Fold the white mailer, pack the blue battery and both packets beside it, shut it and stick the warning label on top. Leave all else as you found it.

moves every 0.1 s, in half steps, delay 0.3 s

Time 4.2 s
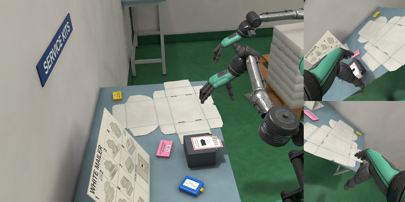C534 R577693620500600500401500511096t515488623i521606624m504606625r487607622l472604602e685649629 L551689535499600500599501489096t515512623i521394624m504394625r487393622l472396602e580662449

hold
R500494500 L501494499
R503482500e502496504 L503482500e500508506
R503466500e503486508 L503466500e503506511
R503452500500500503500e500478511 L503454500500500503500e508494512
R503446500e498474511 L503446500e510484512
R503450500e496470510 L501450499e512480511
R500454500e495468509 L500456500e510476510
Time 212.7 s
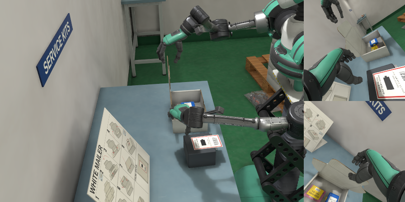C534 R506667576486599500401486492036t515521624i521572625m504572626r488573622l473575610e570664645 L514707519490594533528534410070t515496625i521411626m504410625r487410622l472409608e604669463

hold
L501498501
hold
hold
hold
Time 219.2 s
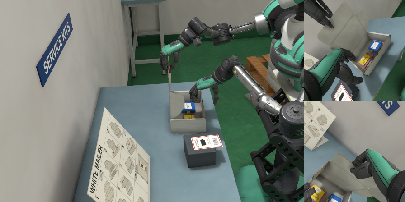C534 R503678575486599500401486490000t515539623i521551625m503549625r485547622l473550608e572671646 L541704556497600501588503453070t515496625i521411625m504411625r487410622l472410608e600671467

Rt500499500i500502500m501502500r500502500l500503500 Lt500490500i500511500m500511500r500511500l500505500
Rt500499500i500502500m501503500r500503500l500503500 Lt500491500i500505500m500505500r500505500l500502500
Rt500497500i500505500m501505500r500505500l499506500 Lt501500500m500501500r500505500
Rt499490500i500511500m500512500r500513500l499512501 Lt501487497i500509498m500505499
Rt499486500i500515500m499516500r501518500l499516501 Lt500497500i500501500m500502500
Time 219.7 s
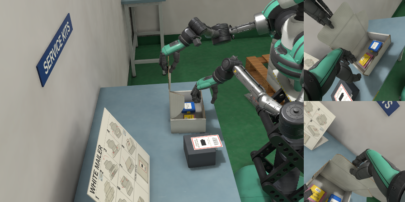C534 R503678576486599500401486491002t516536624i521554625m506552625r485550622l473552608e572671646 L541704556497600501588503453041t515482625i521427626m504427625r487426622l472425609e600671467

Rt499483500i500518500m499517500r500520500l500520501 Lt500489498i500505499m500503499
Rt500483500i500518500m499519500r501519500l499518501 Lt500503501i500496501m500499501
Rt500482500i500518500m499518500r502514500l500520500
Rt500486500i500515500m499516500r502515500l501514499
Rt500492500i500509500r501511500l502508499 Li500499500
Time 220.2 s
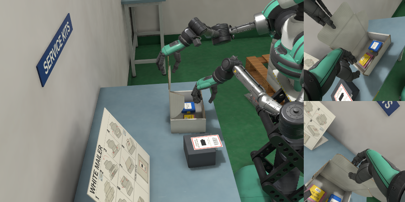C534 R503679576486599500401486491042t515518624i521575626m505574625r486574622l471575610e572671646 L541704556497600501588503453028t515473623i521431625m504429625r487428622l472425609e600671467

Rl502503499
Rl501503499
hold
hold
R500498500
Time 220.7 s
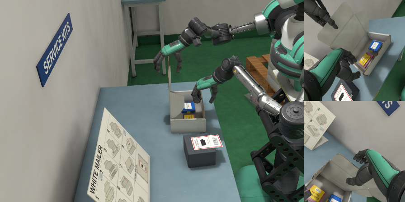C534 R503679576486599500401486491070t515504624i521589626m504589625r488589622l473590609e572671646 L541704556497600501588503453035t515478624i521428625m504428626r487428622l472425609e600671467

R504484501500502500500
R510466501500504500500
R513454507
R513454515 L500496500
R521464539499492501500 L488470516500494503500
R531476564497480503500 L470434535500488503500
R540490589496470504500 L461414548500486503500
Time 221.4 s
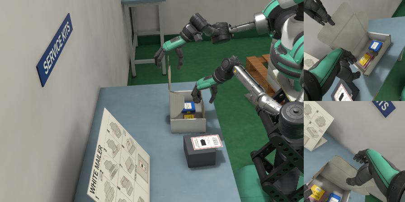C534 R505673576486599500401486493070t515504624i521589626m504589625r488590622l473591609e571668646 L541704556497600501588503453035t515478624i521428625m504428626r487428622l472425609e600671467

R546500606496464504500 L458410551500484506500
R552504611496460504500e575528622 L458410548500484506500
R554502610497460506500 L459410547500484506500
R551506607497460506500 L456416547500484506500
R545512604496458504500 L452424548500484506500
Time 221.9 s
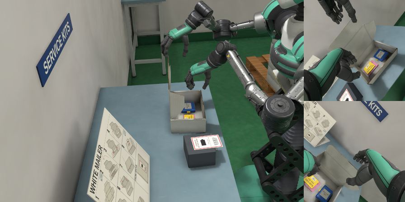C534 R513667594483598494405482474070t515504624i521589626m504589625r488590622l473591609e578673665 L533688564494600502592506462035t515478624i521428625m504428626r487428622l472425609e587669478

R532526595496458504500 L444442552500484506500e459458571
R517546584496460504500 L434462556502484507500e467462571
R500570571496460504500 L423484557502484507500
R485588560495460506500 L417498557500486506500
R477602555496460504500 L442504539502490504500
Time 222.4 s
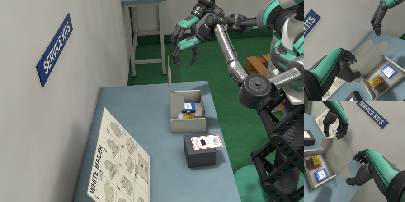C534 R526672623482597483424475439070t515504624i521589626m504589625r488590622l473591609e608677694 L519667579489599501597511478035t515478624i521428625m504428626r487428622l472425609e571657501

R475604553496460504500 L475504515
R475602550497458506500
R475600548496460507500
R484568532497474506500
R493528513500490503500
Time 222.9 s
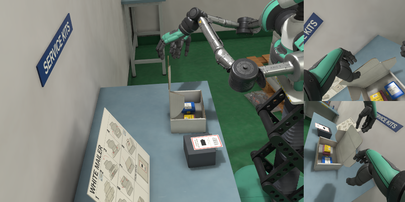C534 R521696639486595471452468418070t515504624i521589626m504589625r488590622l473591609e613685692 L505666589486599500598513487035t515478624i521428625m504428626r487428622l472425609e568654512

hold
hold
hold
L500498500
R494500500 L499504501t500495500i500504500m500505500r500505500l500504500
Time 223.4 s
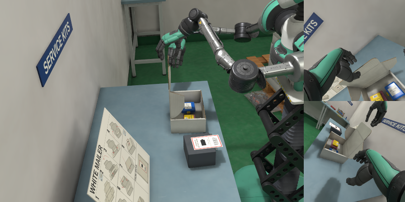C534 R519708644488594468467465412070t515504624i521589626m504589625r488590622l473591609e610688688 L505666589486599501598514487035t515478624i521428625m504428626r487428622l472425609e568654512

R484502499 L497518500i500505500m500506500r500506500l500505500
R474504495 L497530500t500495500i500505500m500506500r500506500l500505500
R469504495 L496534499t500496500i500505500m500506500r500506500l500505500
R469504495 L496536499t500496500i500505500m500506500r500506500l500505500
R470504494500500500500 L496534499t499496500i500505500m500506499r500506500l500505500
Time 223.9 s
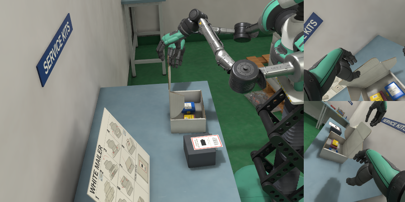C534 R517708644488594468467466412070t515504624i521589626m504589625r488590622l473591609e608688687 L505668589486599501598514487026t515474624i521432625m504433626r487433622l472429609e568656512

R470504494 L497528500t499496500i500505500m500506499r500506499l500506500
R471504493 L497516500t500496500i500505500m500506500r500506499l500506500
R473502491 Lt500495500i500505500r500506500l501506500
R474502490 Lt500495500i500505500m500505500r500505500l501506500
R478502485 Lt500495500i500506500m500505500r500505500l500506500
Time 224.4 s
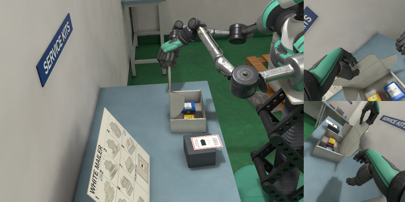C534 R508710642488594468467466412070t515504624i521589626m504589625r488590622l473591609e600687682 L504677589486599501598514487013t515468624i521439625m504442625r487442622l472437609e569660511

R485502481 Lt500495500i500506500l500505500
R489500476 Lt500495500i500505500
R491500475 Lt501486495i499507497m500504498r500504500l500505500
R492500471 L501502499t504470485i498515492m500508495
R493500469 L501506499t506458473i498522487m501512492r502507497
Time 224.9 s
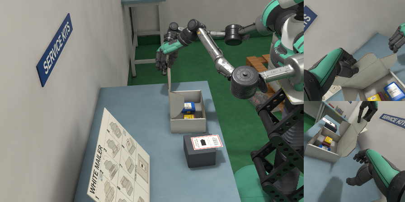C534 R503711638488594468467466412070t515504624i521589626m504589625r488590622l473591609e595686677 L503677589486599501598514487001t515463625i521447626m504448626r487449622l472446609e569660511

R508498474500504500500 L500508500i499522487m501512492r502509496l501503499
R542498487500512500500 L500506500t506460475i500524488m501514493
R571500495500522500500 Lr502508496l501503499
R580500487500530500500 Li498523488r502508496
R578500472500534500500 Lt506459475m502512493
